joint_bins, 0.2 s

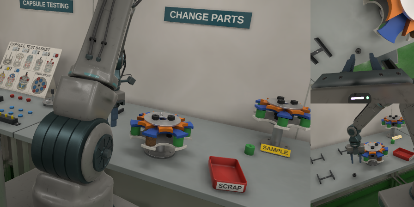R joints -12 29 25 112 -17 43 61, 454 252 111, 0 1 -100, -23 -97 -1, 42. Torso joints 549. Base. Camera -242 -330 476, 83 47 -30, 52 -85 8

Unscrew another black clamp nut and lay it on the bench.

127 116 114 124 145 140 186 97 128 128 128 128
